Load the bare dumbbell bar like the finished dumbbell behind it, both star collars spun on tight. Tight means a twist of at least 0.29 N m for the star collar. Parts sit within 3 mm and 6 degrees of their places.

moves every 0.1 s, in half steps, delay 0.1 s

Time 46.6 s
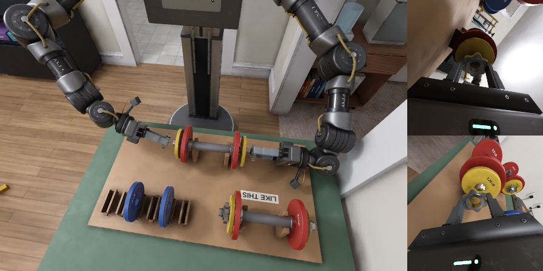C556 R469650344591534477516419443050e374587401 L537649334401500514495406466050e604605387

R509496496468488480500
R507496496468488480500e527544498
R507496496470488480500e536542494
R509496498470488480500
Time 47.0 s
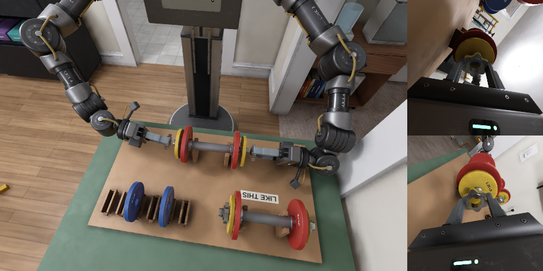C556 R470649343597516480508407464050e379596401 L537649334401500514495406466050e604605387

R506496499472490481500
R504496499479492485500
R504496499486496490500
R502498500
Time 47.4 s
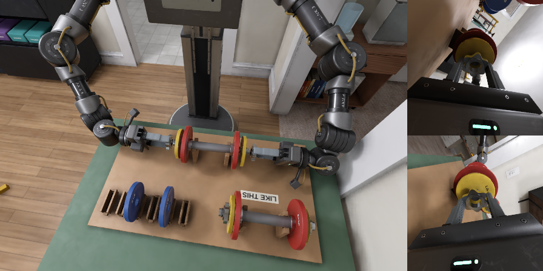C556 R472649343599501485499402481050e385605401 L537649334401500514495406466050e604605387

hold
hold
R500498500500498500500
hold
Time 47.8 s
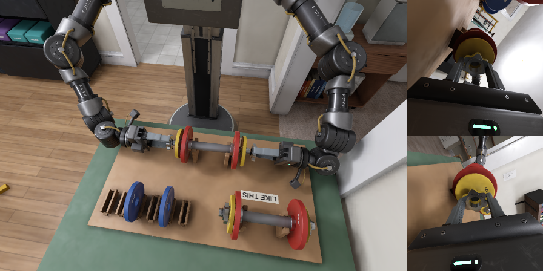C556 R472649343599500485498402483050e385606401 L537649334401500514495406466050e604605387

hold
hold
R506498501 L494498501
R512498501500502500500 L487498503
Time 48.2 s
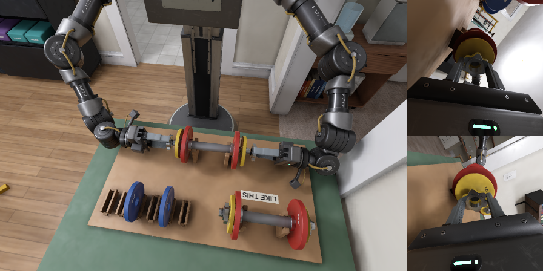C556 R472649343599500486498402483050e386606401 L537649334401500514495406466050e604605387

R514498501 L483500502502500500500
R512500501 L487500503
L491498502
R506498499500500498500
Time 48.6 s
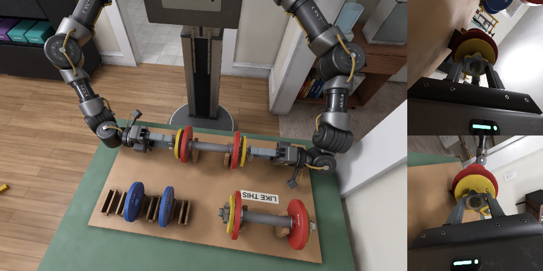C556 R474649343599501485498402483050e386605401 L535649334401500514495406466050e604605387

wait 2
R506498499541500493500 L493498503455500506500
R506498499581500486500 L493498503413500512500
R506498499603500483500 L493498503389500517500
R506498499605500484500 L493498503387502516500
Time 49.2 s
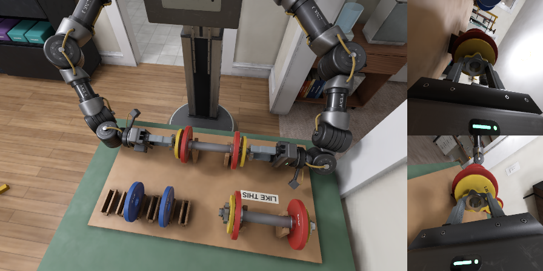C556 R474649343599501486493414450050e385607402 L535649334401500514500400502050e605606388

R506498501605500484500 L493498503387500516500
R506498501607502484500 L493498503387500516500
R506498501607502484500 L493498503385500516500
R504498501607502484500 L493498503387500516500
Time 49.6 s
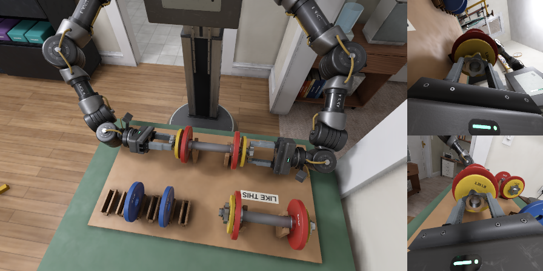C556 R474649343599501486487461409050e383608404 L534649334401500514510424564050e606606389

R504498501607500484500 L496498501387500516500
R504498501607502484500 L496498501385500516500
R504498501607502484500 L496498501387500516500
R504498501607502484500 L496498501385500516500
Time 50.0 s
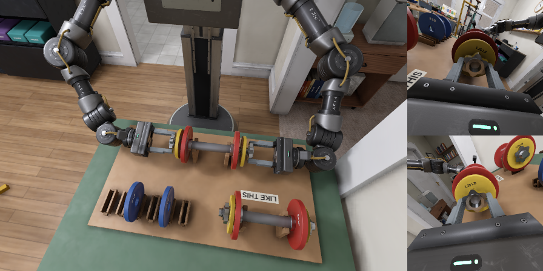C556 R474649343599500486487542410050e382612407 L534649334401500515515502599050e603608389

R504498501605502484500 L496498501387500516500
R502498500607500484500 L496498501385500516500
R502498500607500484500 L496498501385500516500
R502498500604500486500 L496500501393500516500
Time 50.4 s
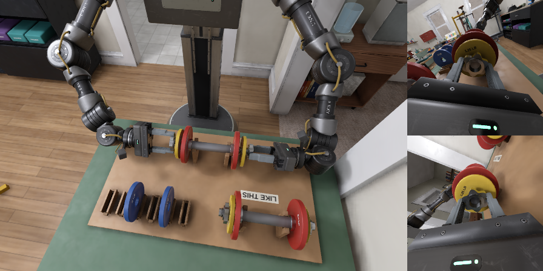C556 R474649343599500486494588453050e382615409 L534649334401500515511565575050e600611388

R502498500604500486500 L498500501430500510500
R501498502598500486500
R501498502564500490500
L498500501498498500500
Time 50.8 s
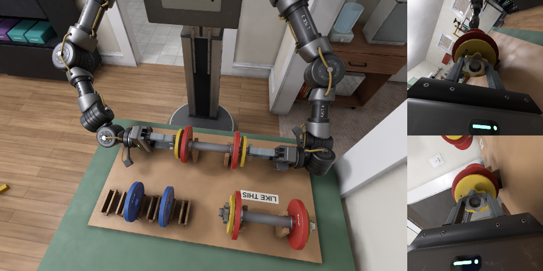C556 R475649343599499486505596529050e384619411 L534649334401500515505594535050e596615388

R500498502506500499500
hold
hold
R500498502498500501511 L498500501500500500511
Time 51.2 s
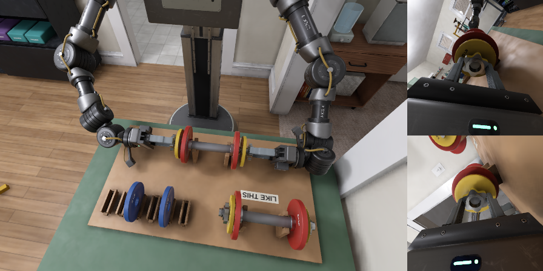C556 R475649343599499486506594535050e384619411 L534649334401500514505594534050e596615388

hold
hold
hold
R500502500478500505500 L500500500523500497500
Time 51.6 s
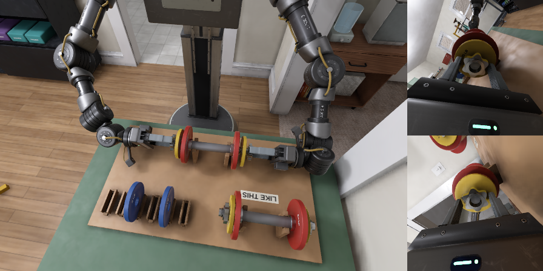C556 R475648343599500486505594534061e383619411 L533649334401500514505594534061e596615388

R500502500436500510500 L500500500564500490500
R500500500402500514500 L502500500596500486500
R500498500392500515500 L502498500609500483500
R500498500390500515500 L502498500611500483500
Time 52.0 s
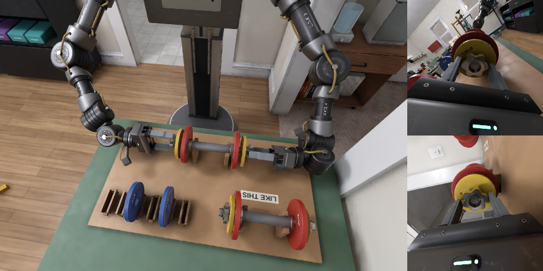C556 R475649343599500486497597478061e382616410 L534649334401500515512560579061e600611388

R500500500389500517500 L500500500611500483500
R500500500390500515500e497476485 L500500500608500485500
R500500500390500515500 L500498498611500483500
R500500500387500516500 L502500500611500483500
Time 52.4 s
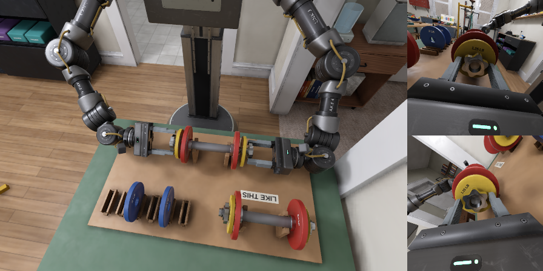C556 R475649343599500486489561422061e382613408 L534649334401500515515496599061e603609388

R500500500387500516500 L500498500611500483500
R500500502387500516500 L500500500611500483500
R500500502390500515500 L500500500611500483500
R498500500392500515500 L500500500611500483500
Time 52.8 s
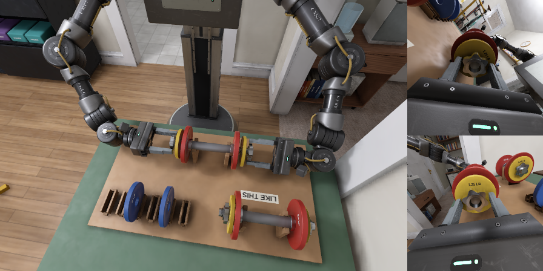C556 R475649343599500486486477404061e383609405 L534649334401500515509420559061e605606389

R500500500392500515500 L500500500609500483500
R500500500390500515500 L500500500609500483500
R500498500387500516500 L500500500611500483500
R500498500410500514500 L500498500589500488500
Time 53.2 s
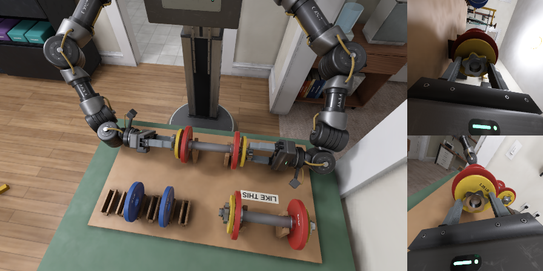C556 R475649343599500485491421440061e385607403 L534649334401500515499400495061e605606388

R500500500455500506500 L500498500545500494500
hold
R500500502498500500500
R500498500500500500477 L500500502500500500477
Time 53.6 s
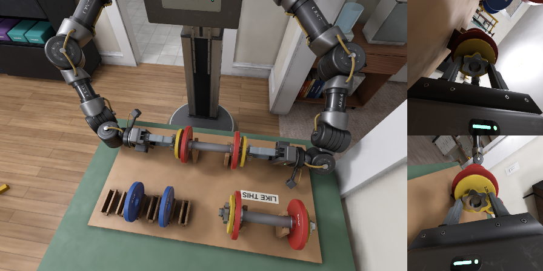C556 R475649343599500485495406466061e386606401 L534649334401500514495406466061e604606388

hold
hold
hold
R500498502523500497500 L500498500475500502500
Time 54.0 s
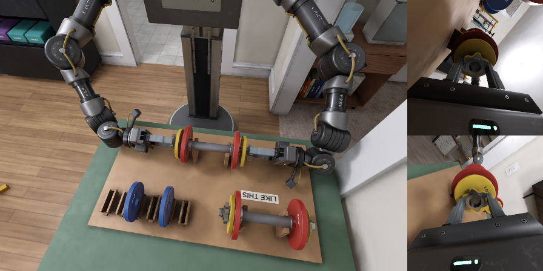C556 R474649343599500485495406466050e386606401 L534649334401500514495406465050e604606388

R500498500564500490500 L500498500434500509500
R502500500596500486500 L500498500402500514500
R501500502608500485500 L500498500392500515500
R501500502613500484500 L500498500387500516500
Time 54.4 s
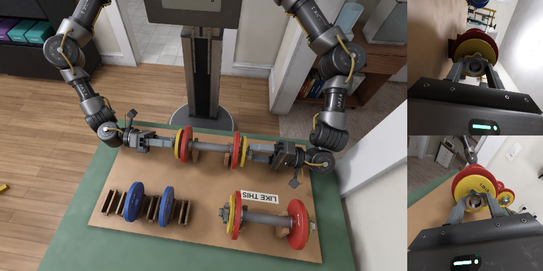C556 R475649343599500485488440421050e384608403 L534649334401500515504403522050e605606389

R501500502611500483500 L500498500390500515500
R501500502611500483500 L500498500390500515500
R501498502611500483500 L500498500390500515500
R501498502613500483500 L500498500387500517500
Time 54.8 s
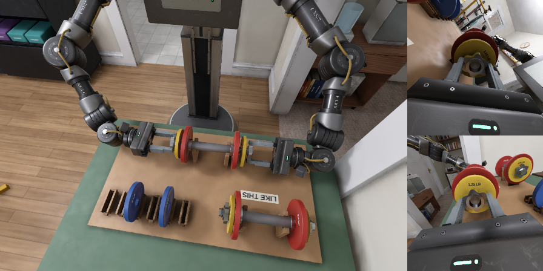C556 R475649343599500486486514402050e382610406 L533649334401500515513446583050e605607389

R501498502613500484500 L500498500387500516500
R500498502611500483500 L500498500389500517500e490508498
R500498502609500483500 L500498500389500517500
R501498502611500483500 L500498500389498517500
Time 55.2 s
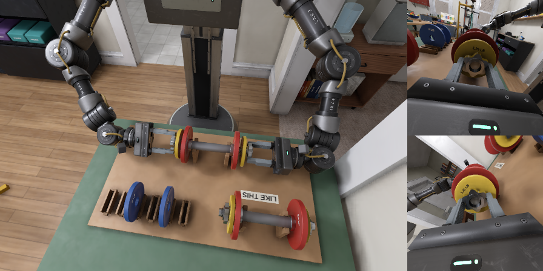C556 R475649343599500486491580441050e382614409 L533649334401500515515523596050e603609388

R501498502611500483500 L500498500389498517500
R501498502611500483500 L500498500389500517500
R500498502611500483500 L500498500389500517500
R500498502587500488511 L502500500413498512511
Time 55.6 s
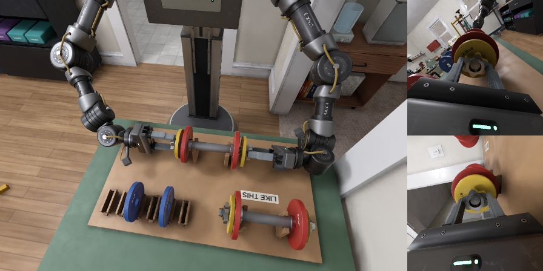C556 R475649343599500486502599515050e383618411 L533649334401500515508585552050e597613388

R500498502545500494500 L502500500455498506500
hold
L502500500500500500500
hold
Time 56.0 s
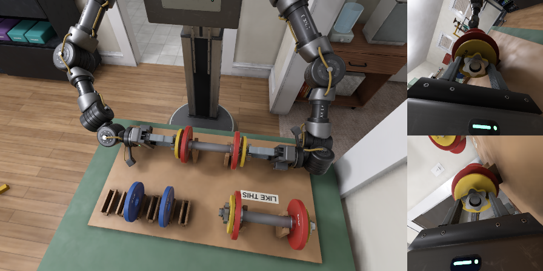C556 R475649343599500486505594534061e383619411 L533649334401500514505594534061e596615388

R500500500500500500500 L498500500500500500500
R500500500477500503500 L498500500523500497500
R500500500436500510500 L500498502564500490500
R500500500402500514500 L500498500598500486500
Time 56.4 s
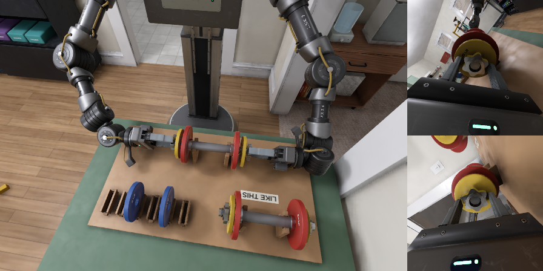C556 R475649343599500486502599516061e383618411 L533649334401500515508586551061e597614388

R500500500390500515500 L500500500611500483500
R500500500387500516500 L500500500613500484500
R498500500387500516500 L500500500611500483500
R500500500390500515500 L502500500609500483500
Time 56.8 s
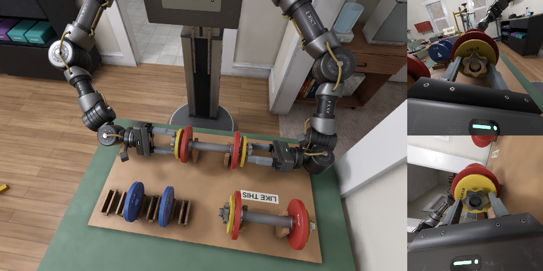C556 R475649343599500486492581442061e382614409 L533649334401500515514524596061e602609388

R500500500392500515500 L500498500609500483500
R500500500390500515500 L502498500611500483500
R500498500390500515500 L500500500610500485500
R500500500389500517500 L500500502611500483500
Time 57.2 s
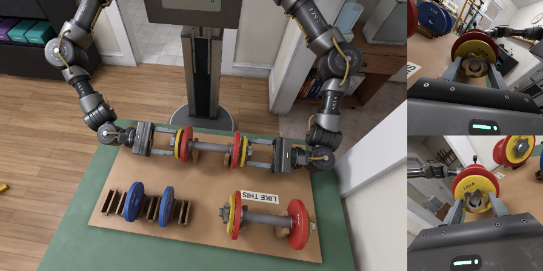C556 R475649343599500486486517402061e382611406 L533649334401500515513449585061e604607389

R500500500389500517500e508478481 L500500502611500483500
R500500502390500515500 L500498500609500483500
R501498502390500515500 L500500500609500483500
R500500500387500516500 L500500500611500483500
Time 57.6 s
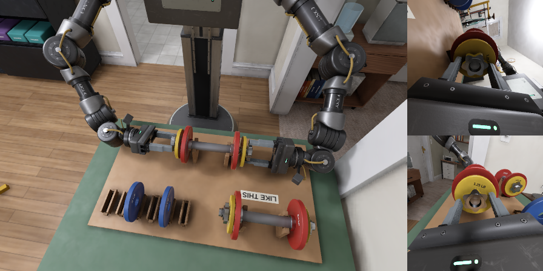C556 R475649343599500485488442419061e384608403 L533649334401500515504403524061e605606388

R500498500389500517500 L500500500611500483500
R500500500413500512500 L500500500588500486500
R500500500453500505500 L500500500547500493500
R500500500 L500500500
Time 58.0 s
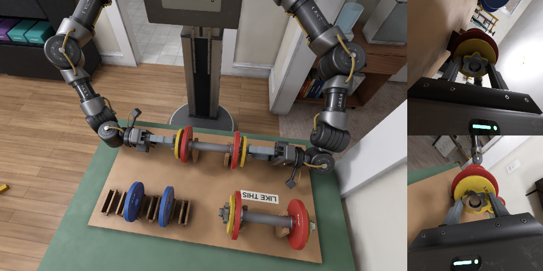C556 R475649343599500485495406466061e386606401 L533649334401500514495406466061e604606388

hold
R500498500500500500477 L500498500498500500477
R500500500
L500500500
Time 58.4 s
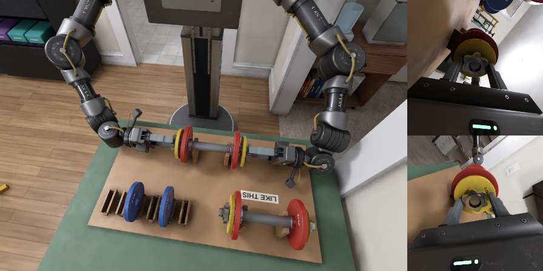C556 R475649343599500485495406466057e386606401 L533649334401500514495406466050e604606388

hold
hold
hold
R500498502523498497500 L500498500476500505500
R500498502564498490500 L500498500436500510500
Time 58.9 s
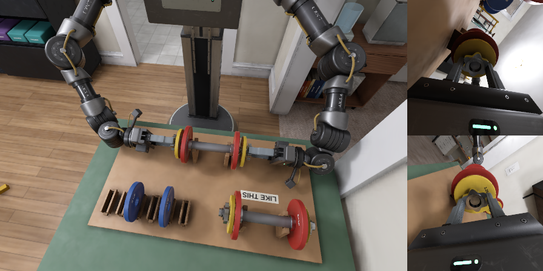C556 R475649343599500485495406465050e386606401 L533649334401500515495406467050e605606388

R500500502598500486500 L500498500402500514500
R500500502608500485500 L500498500391500517500
R500500502611500483500 L500498500389500517500
R500500502611500483500 L500498500390500515500
